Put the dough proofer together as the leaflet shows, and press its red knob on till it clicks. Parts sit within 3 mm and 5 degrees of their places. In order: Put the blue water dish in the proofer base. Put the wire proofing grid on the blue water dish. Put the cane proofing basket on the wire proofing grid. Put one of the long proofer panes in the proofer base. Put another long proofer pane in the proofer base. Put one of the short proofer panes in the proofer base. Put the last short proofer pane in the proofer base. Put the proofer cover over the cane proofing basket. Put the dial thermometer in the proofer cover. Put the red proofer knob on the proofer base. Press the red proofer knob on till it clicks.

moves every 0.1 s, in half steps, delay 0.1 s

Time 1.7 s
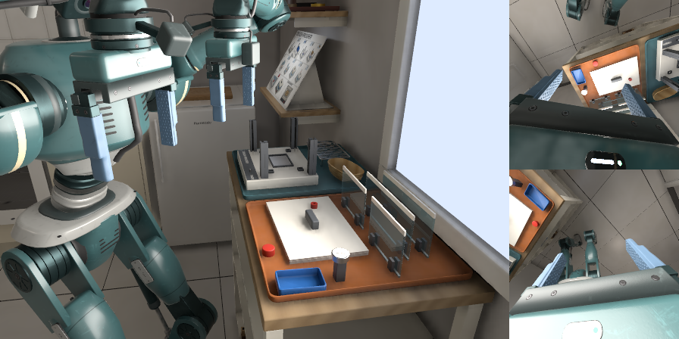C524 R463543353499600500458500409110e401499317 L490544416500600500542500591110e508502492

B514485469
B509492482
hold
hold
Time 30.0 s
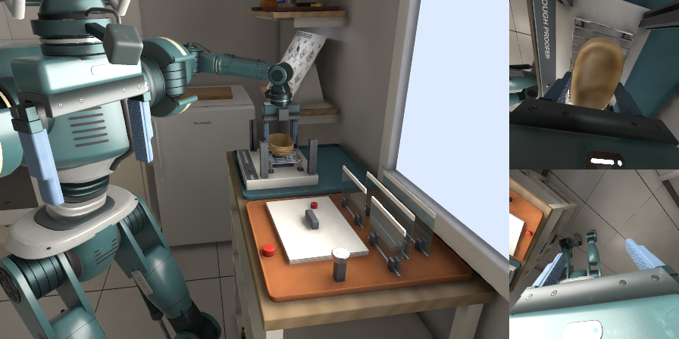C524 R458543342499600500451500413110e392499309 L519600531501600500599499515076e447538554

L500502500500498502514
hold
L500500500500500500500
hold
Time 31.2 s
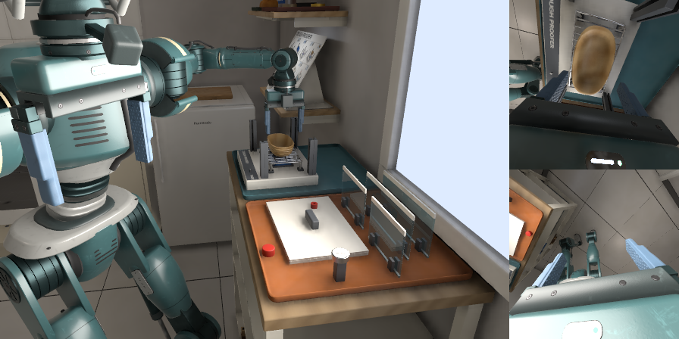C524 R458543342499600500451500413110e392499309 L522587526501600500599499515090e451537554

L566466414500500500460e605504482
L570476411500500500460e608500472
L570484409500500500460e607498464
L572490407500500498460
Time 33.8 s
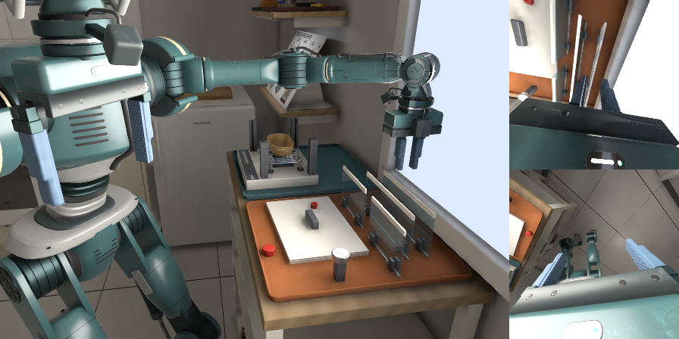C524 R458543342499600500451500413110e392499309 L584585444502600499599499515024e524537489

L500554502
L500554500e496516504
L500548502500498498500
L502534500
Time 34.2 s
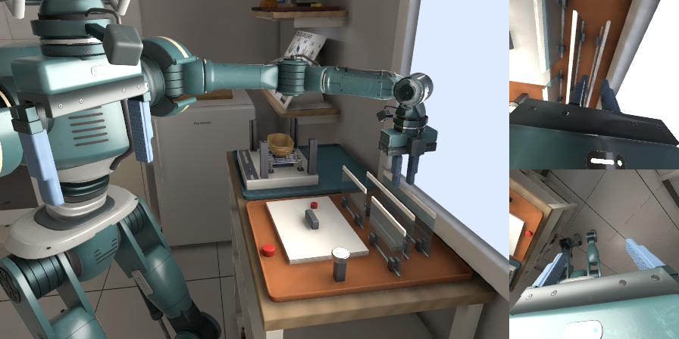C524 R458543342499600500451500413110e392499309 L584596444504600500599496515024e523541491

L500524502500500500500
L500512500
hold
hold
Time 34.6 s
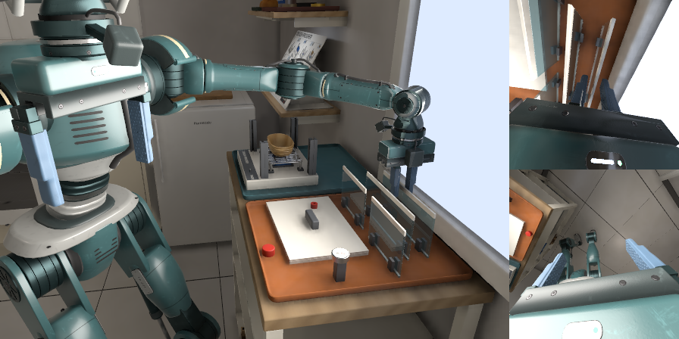C524 R458543342499600500451500413110e392499309 L584601444505600500599495515024e523543491

L500498498500500500476
hold
L500500500
hold
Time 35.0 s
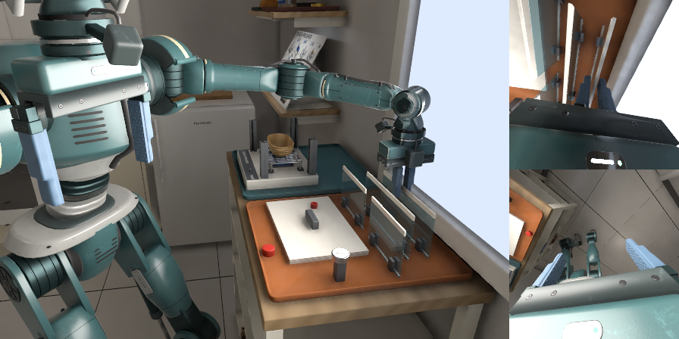C524 R458543342499600500451500413110e392499309 L584601444505600500599495515010e523543491

hold
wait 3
L500484500
L500466500
L498444500
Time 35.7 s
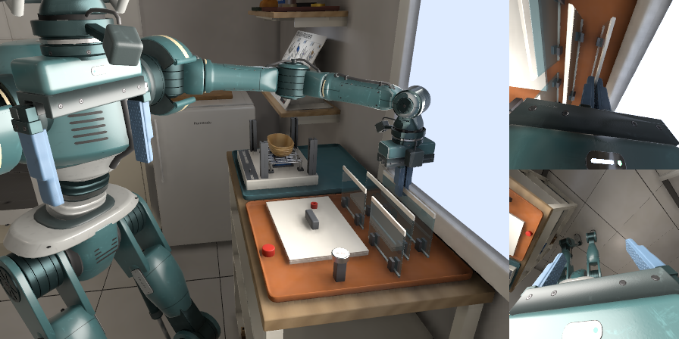C524 R458543342499600500451500413110e392499309 L584601444505600500599496515003e523543491

L494430505
L488414519
L477406536
L467416559e478466566
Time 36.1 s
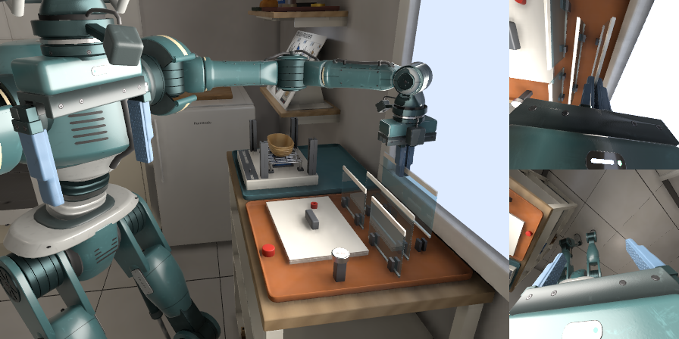C524 R458543342499600500451500413110e392499309 L583587446505600500599495515003e523538494

L459428576500500502500e475472575
L454446587e465484582
L452454591498500502500
L449468597
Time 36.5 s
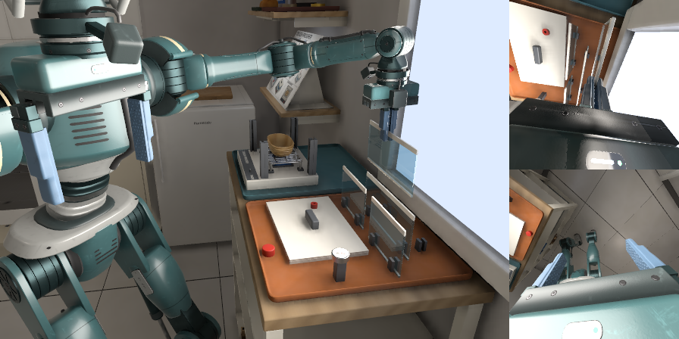C524 R458543342499600500451500413110e392499309 L575571460505600500599495515003e517532509

L451472597500500502500
L451478599500500504500
L449482601
L449486603
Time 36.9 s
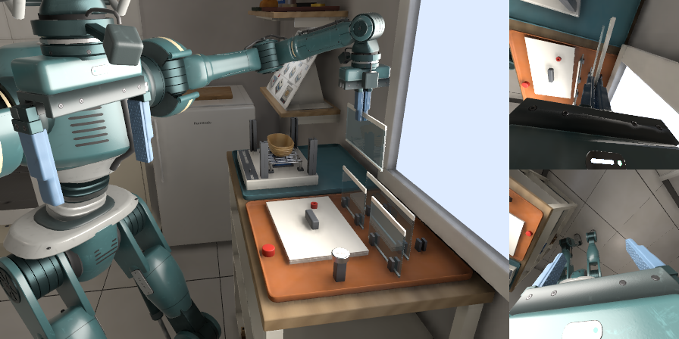C524 R458543342499600500451500413110e392499309 L565565481504600500599497515003e507533526

L449488601
L449490601500500502500
L451490601
L451490601500500502500
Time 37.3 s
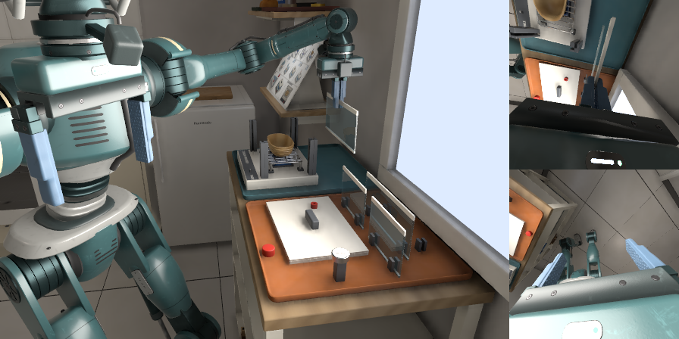C524 R458543342499600500451500413110e392499309 L554563503503600500599497515003e493535539

L451492599500500502500
L449494599
L451496597500500502500
L458498584
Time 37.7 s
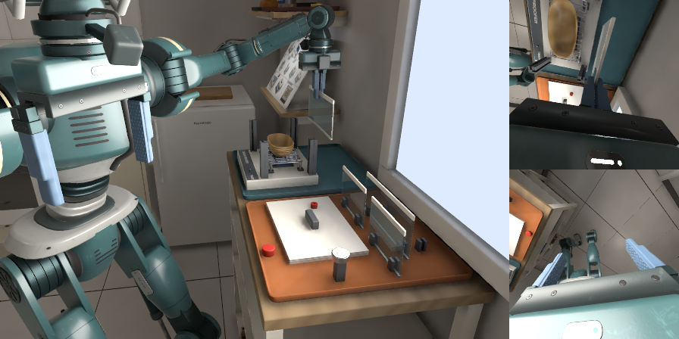C524 R458543342499600500451500413110e392499309 L544561524502600499599498515003e478537547

L468504565e455496516
Re500496500 L482508540e467488509
L492512519e480486504
hold
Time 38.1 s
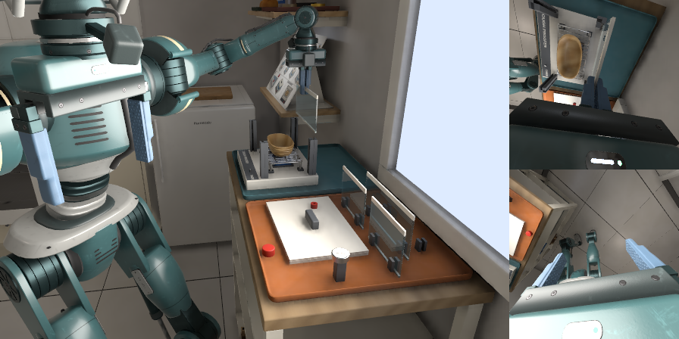C524 R458543342499600500451500413110e392499309 L537562538501600499599499515003e468536551

hold
hold
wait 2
L500502498
L498508498
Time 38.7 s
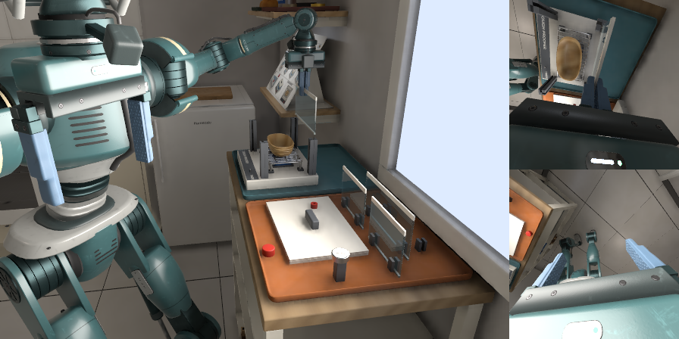C524 R458543342499600500451500413110e392499309 L537563539501600500599499515003e467536551

L498510498
L498512498e496490500
L500512498e496486500
L500510500
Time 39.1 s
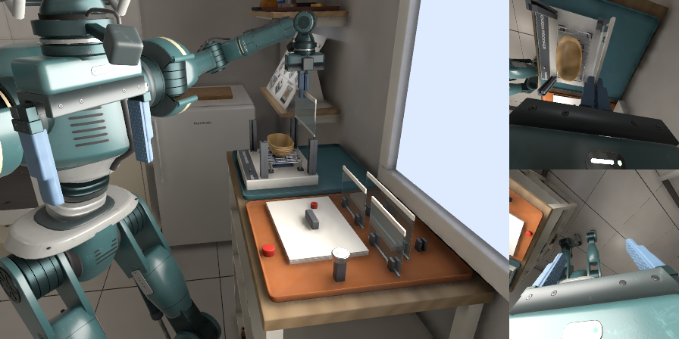C524 R458543342499600500451500413110e392499309 L536565538501600500599499515003e466535552

L500510500498502500500
L500510500
L500506500500500500500
hold
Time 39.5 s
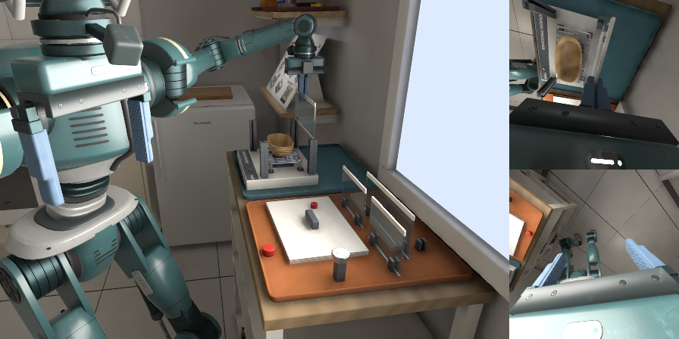C524 R458543342499600500451500413110e392499309 L536568538501600499599499514003e465534552

hold
L500512500
L500528500
L498546500
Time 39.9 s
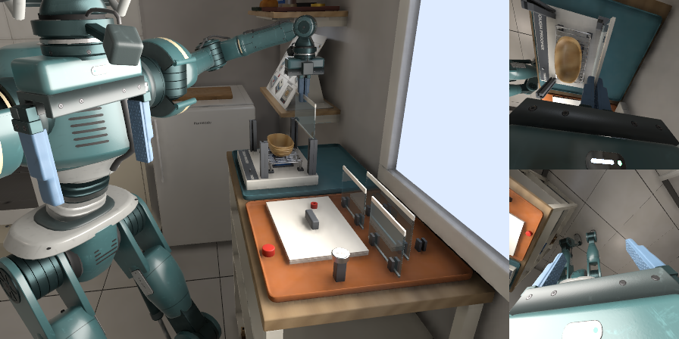C524 R458543342499600500451500413110e392499309 L537569538501600499599499514003e465534552

L498554500
L500560500
L500560500
L500558500
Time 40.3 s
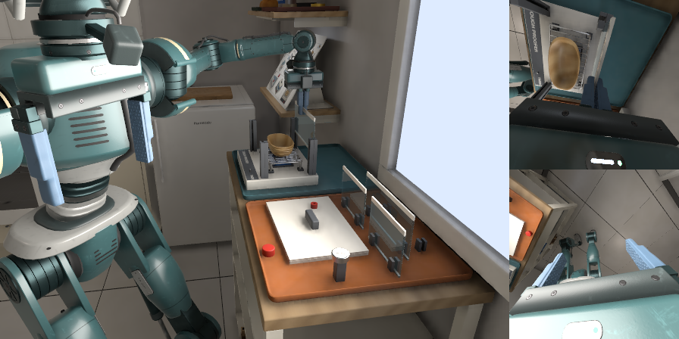C524 R458543342499600500451500413110e392499309 L536580538501600499599499515003e463534552

L498554500
L500540500
L500526500
L500518500
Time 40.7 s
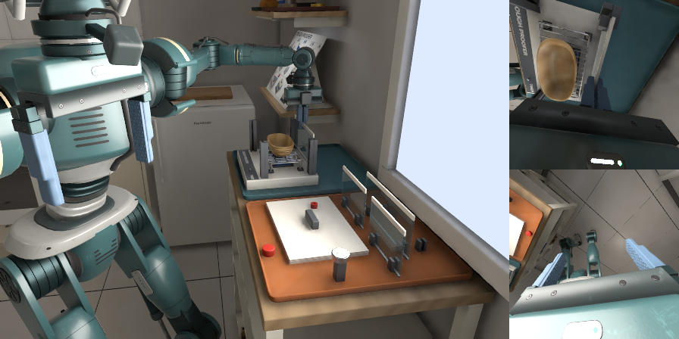C524 R458543342499600500451500413110e392499309 L537591538501600499599499515003e462533553

L500514500
hold
L500502500
hold
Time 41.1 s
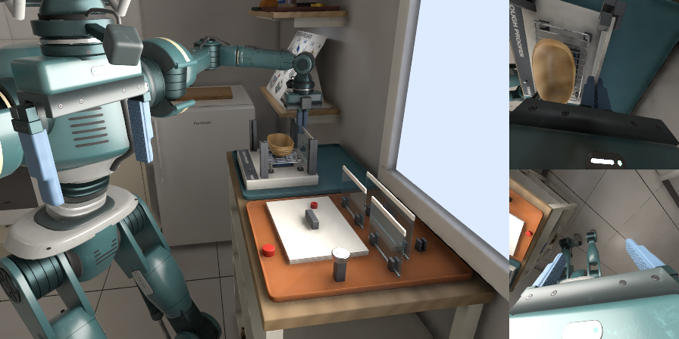C524 R458543342499600500451500413110e392499309 L537594538501600500599499515003e463533552

hold
L500502500500500500515
hold
hold
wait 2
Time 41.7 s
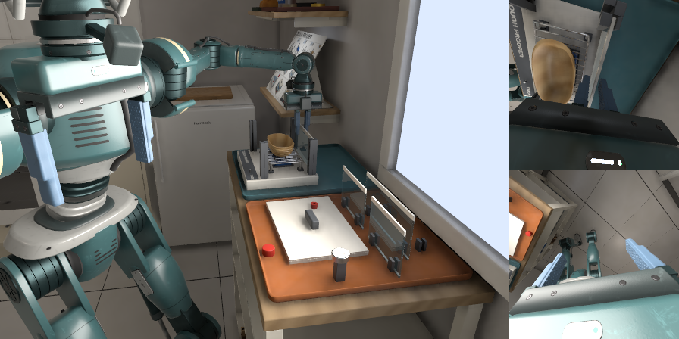C524 R458543342499600500451500413110e392499309 L537594538501600500599499515018e463533552

hold
L500484500e498510502
L500466500e498508500
L503450492
L508446477
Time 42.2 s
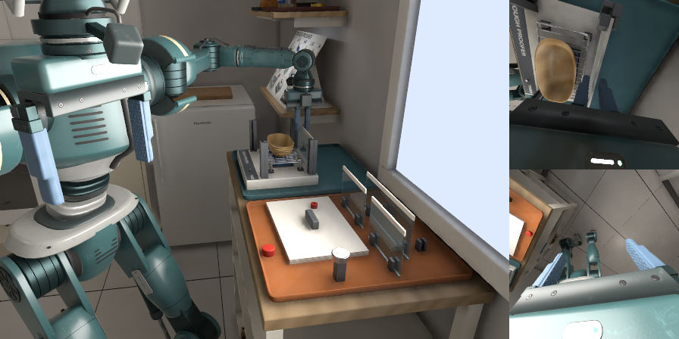C524 R458543342499600500451500413110e392498309 L537590538501600499599499515018e462534553

L521450446
L533464419500500500506
L539478402
L541486396
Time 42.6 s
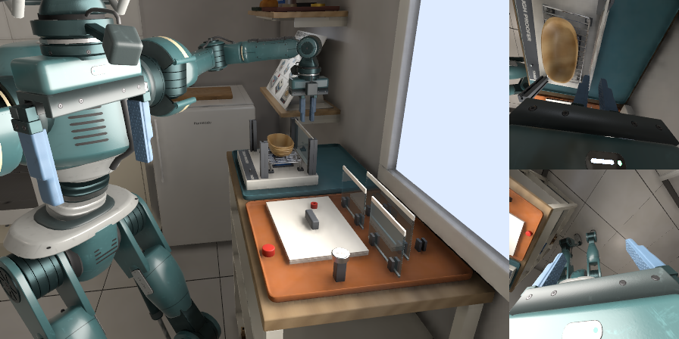C524 R458543342499600500451500413110e392499309 L540581528501600500599499515021e469534551

L541492396
L541496396
L541498396498500502500
L541500396
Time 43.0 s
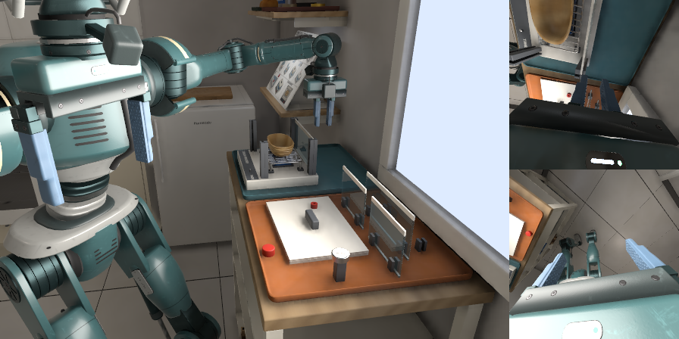C524 R458543342499600500451500413110e392499309 L549578506501600500599499515024e485536544

L541502398
L541504398
L541504396
L541506396e568502428
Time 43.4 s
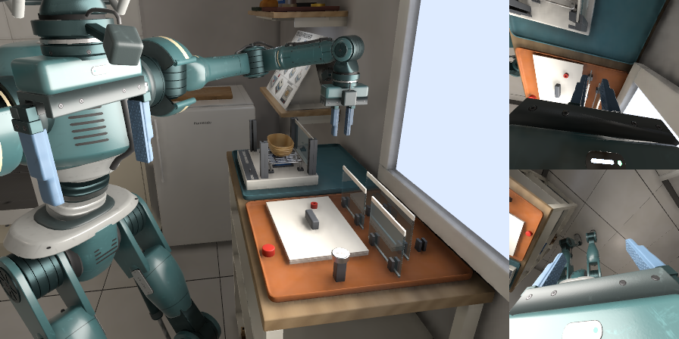C524 R458543342499600500451500413110e392499309 L557579485500600499599500515024e501538532

L541506398e561498422
L541506396e557500416
L541508398e552502411
L539510402
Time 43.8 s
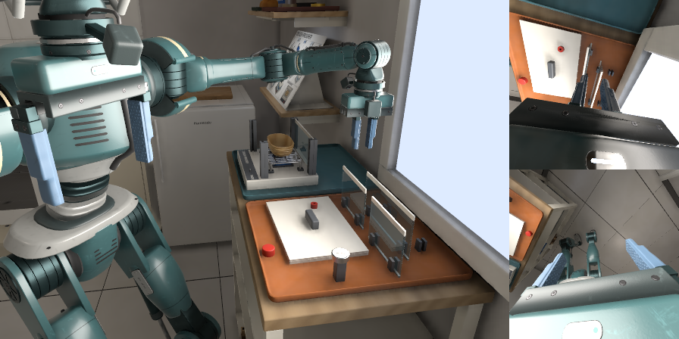C524 R458543342499600500451500413110e392499309 L565580463499600499599501515024e514538516

L533510417
L524512434
L515514463
L508516483
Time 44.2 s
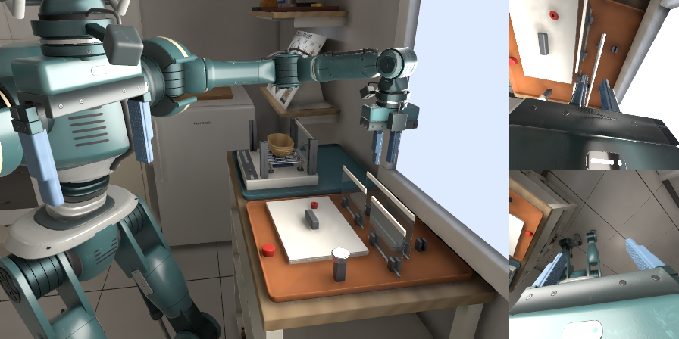C524 R458543342499600500451500413110e392499309 L572582445499600499599501515024e521539499

L504510496
hold
hold
hold
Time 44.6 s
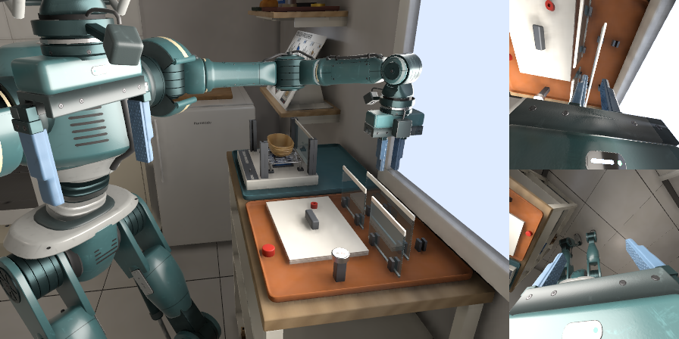C524 R458543342499600500451500413110e392499309 L573584442500600499599501515024e522540497

hold
L498516500502500498500
L498534500
L498550502502498496500
L500554502
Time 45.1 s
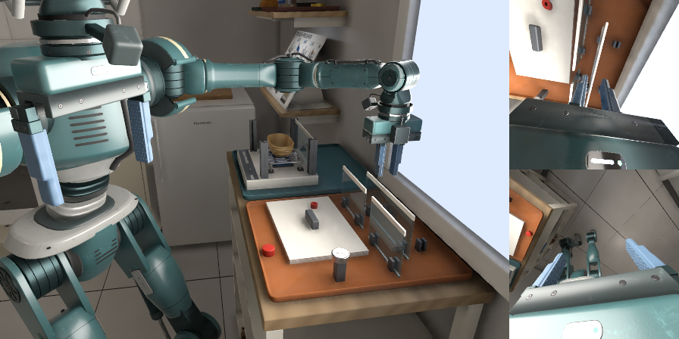C524 R458543342499600500451500413110e392499309 L573588442501600500599499515024e522541497

L500554500500500496500
L502548500
L500538502
L500524500
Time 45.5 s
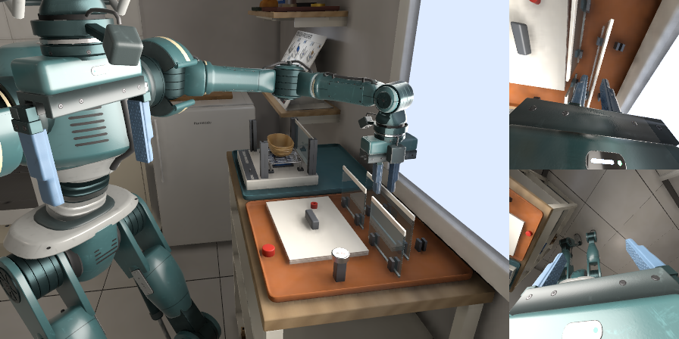C524 R458543342499600500451500413110e392499309 L573599443503600500599497515024e521545498

L500512500
hold
hold
L500498500500500500476
hold
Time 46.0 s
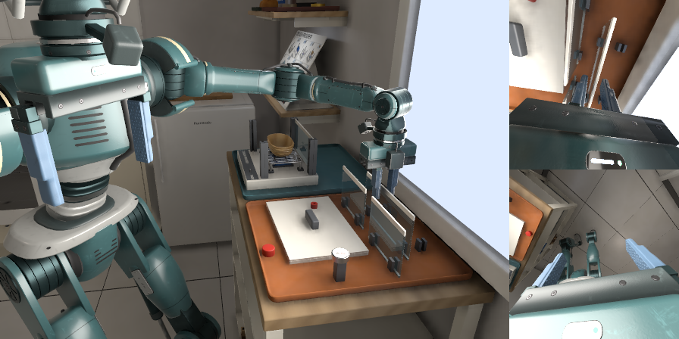C524 R458543342499600500451500413110e392499309 L573601443503600500599497515024e521547498

hold
L500500500
hold
hold
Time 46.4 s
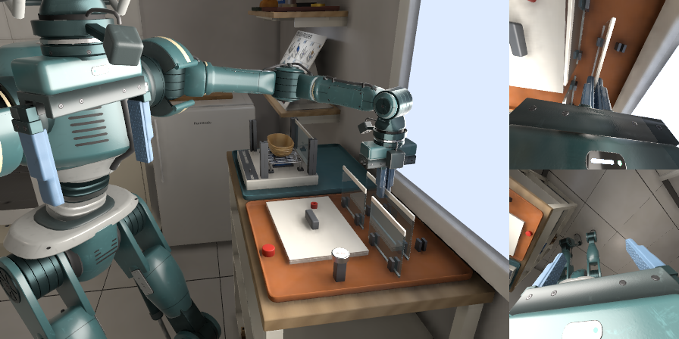C524 R458543342499600500451500413110e392499309 L573601443503600500599497515003e521547498

hold
hold
L500484500e502486500
L498466500
L498444500
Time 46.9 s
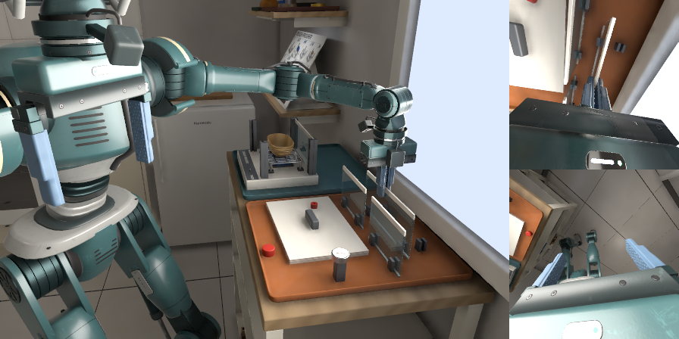C524 R458543342499600500451500413110e392499309 L573599443503600500599497515003e521546498

L494428503
L485412513
L474404528
L460408546500500502500
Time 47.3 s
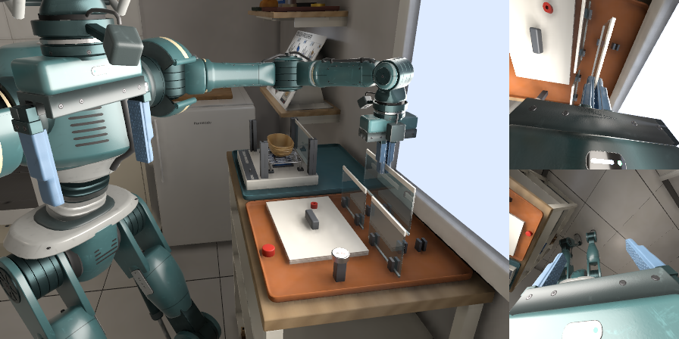C524 R458543342499600500451500413110e392499309 L571584445503600500599497515003e521541500

L449420559
L440436572
L435450578e455484580
L431462583
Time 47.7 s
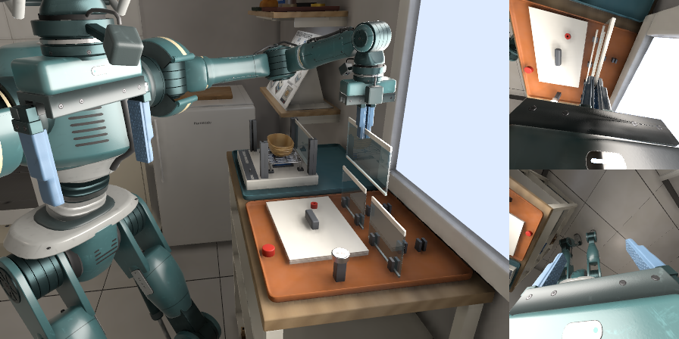C524 R458543342499600500451500413110e392499309 L560568458503600500599497515003e516536512

L429472585500500502500
L428480587
L428484587
L426490589500500502500
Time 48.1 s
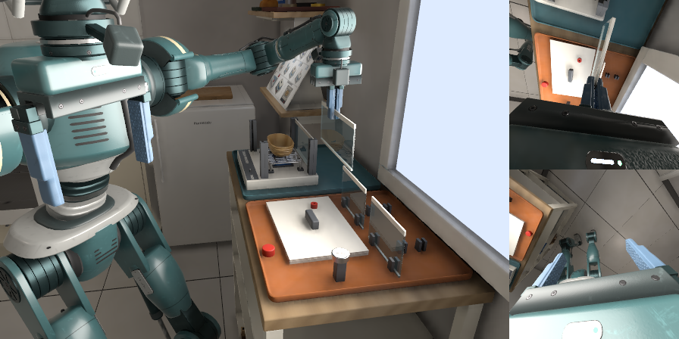C524 R458543342499600500451500413110e392499309 L545562476503600500599497515003e504534529

L428492589
L428494591500500504500
L426496591e401508557
L426498589498500502500
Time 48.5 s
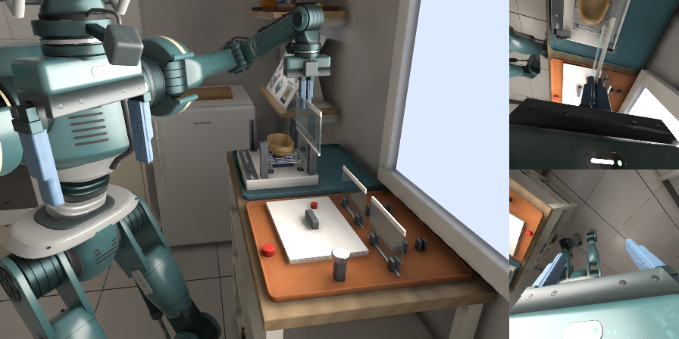C524 R458543342499600500451500413110e392499309 L530561494501600500599499515003e485535544

L428498589e383500539
L428498589e372476530
L428498589500500502500e361458521
L428498589e364452504
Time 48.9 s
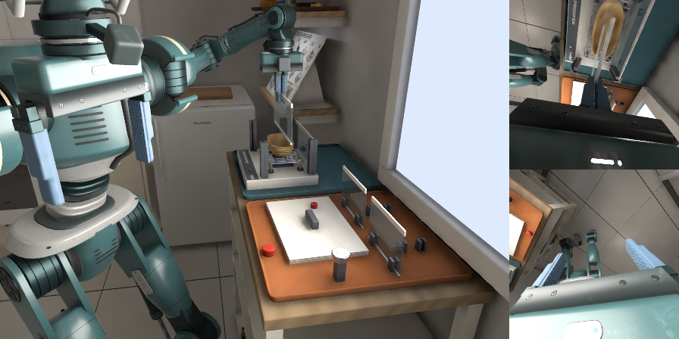C524 R458543342499600500451500413110e392499309 L515561513501600499599499515003e461534553

L431498585e369446490
L440502574e390454482
L453506559
L471512535
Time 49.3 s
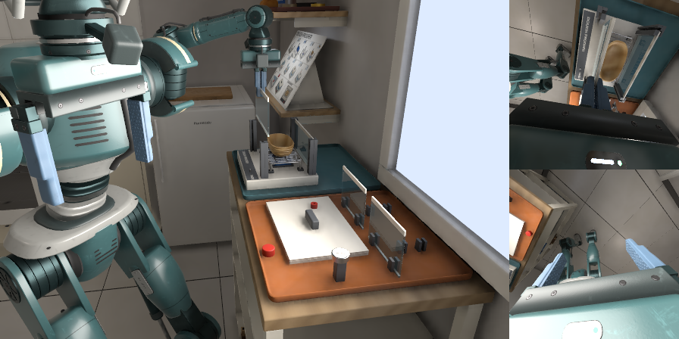C524 R458543342499600500451500413110e392499309 L502561530501600499599499515003e434524552

L487514515
L498508504
hold
hold
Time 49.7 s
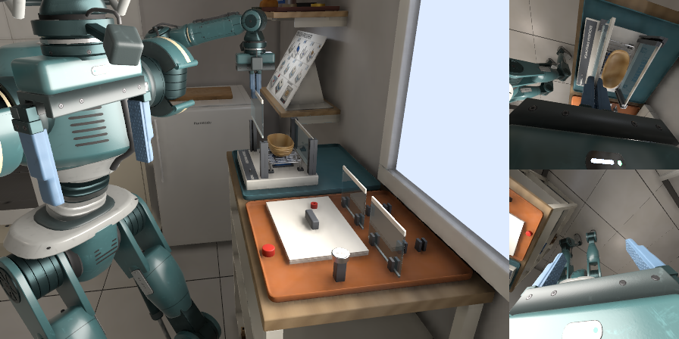C524 R458543342499600500451500413110e392499309 L499563533500600500599500515003e428524551

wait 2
L500502500
L500506500
L498510500
L498512500
L500512500
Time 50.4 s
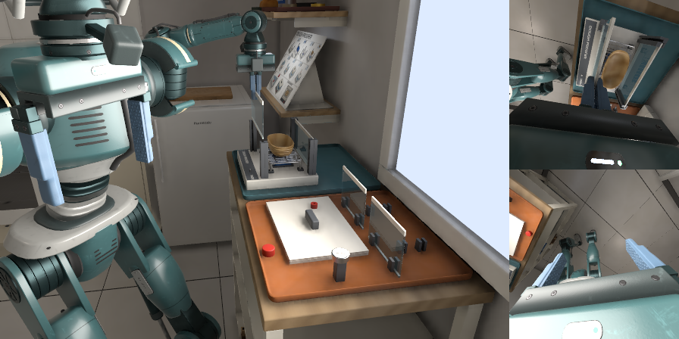C524 R458543342499600500451500413110e392499309 L499565533501600500599499515003e428525551

L500512500
L500510498
L500508500
L500504500
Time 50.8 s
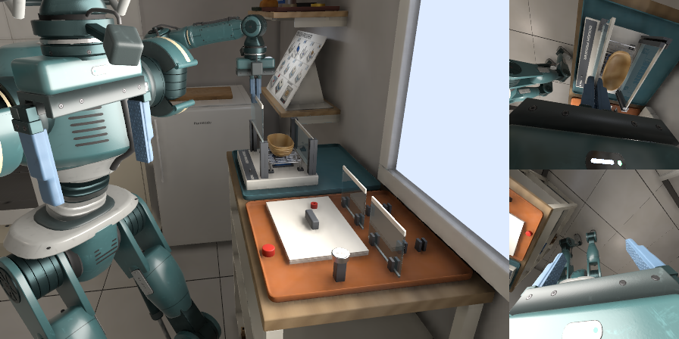C524 R458543342499600500451500413110e392499309 L499567533501600499599500515003e427525551

hold
L500500500
hold
L500504500
L500516500
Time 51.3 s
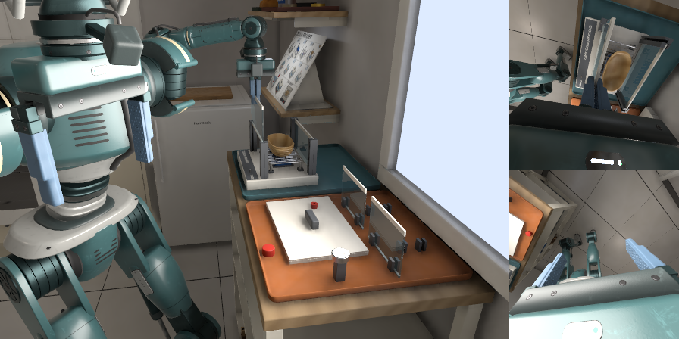C524 R458543342499600500451500413110e392499309 L499568533501600500599500515003e427525551

L500532500
L500548500
L500558500
L500562498
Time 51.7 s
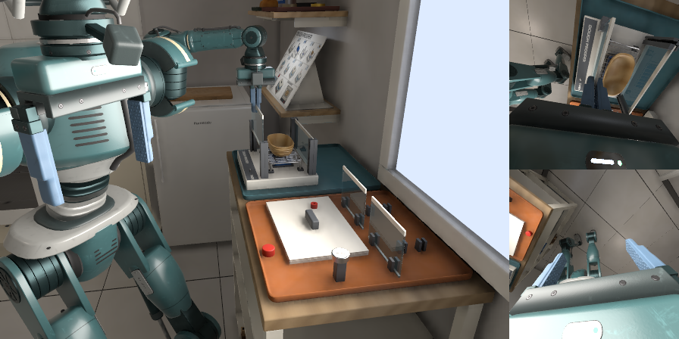C524 R458543342499600500451500413110e392499309 L500576533500600500599500515003e427526551

L500560498e500514502
L500558500e502514502
L500550500e502510502
L498536500e502504500
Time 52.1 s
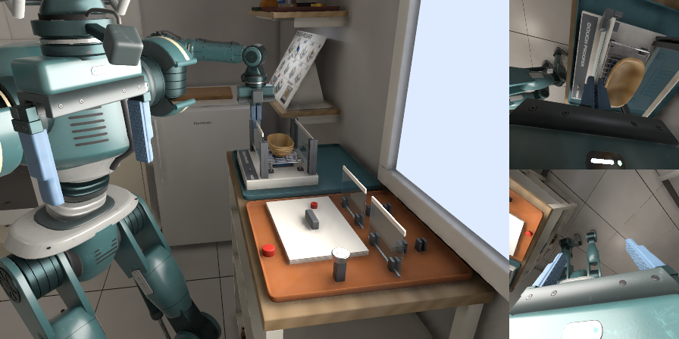C524 R458543342499600500451500413110e392499309 L500589533500600499599500515003e427529551

L500522500502500500500e500506502
L500516500e502504502
L500510500
L500506500
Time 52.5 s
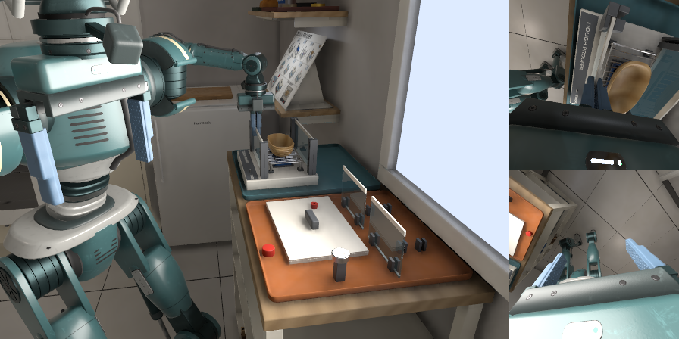C524 R458543342499600500451500413110e392499309 L500594533500600500599500515003e427530551

L500502500500500500500
hold
hold
L500500500
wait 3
L500500500500500500515
hold
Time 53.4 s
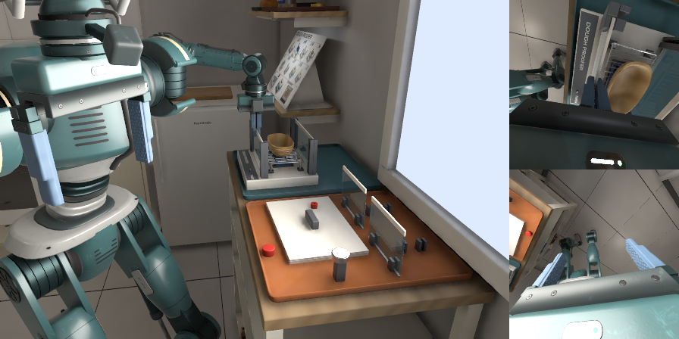C524 R458543342499600500451500413110e392499309 L500594533500600500599500515004e427530551

hold
hold
hold
hold
